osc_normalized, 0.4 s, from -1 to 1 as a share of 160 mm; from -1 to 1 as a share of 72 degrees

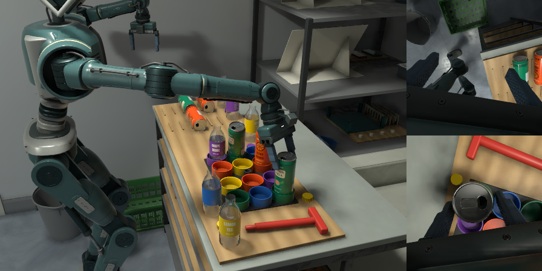R 624 -520 144, 19 -33 -93, -89 -46 -2, 67. L 359 429 259, -1 0 -100, 87 -50 0, 110. Base. Camera 130 -1436 763, 23 86 -46, 96 -27 -2

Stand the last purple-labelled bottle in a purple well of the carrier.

[0.022, 0.332, 0.379, -0.021, -0.003, 0.093, -0.12, 0.000, 0.000, 0.000, 0.000, 0.000, 0.000, -1.00, 0.000, 0.000, 0.000]
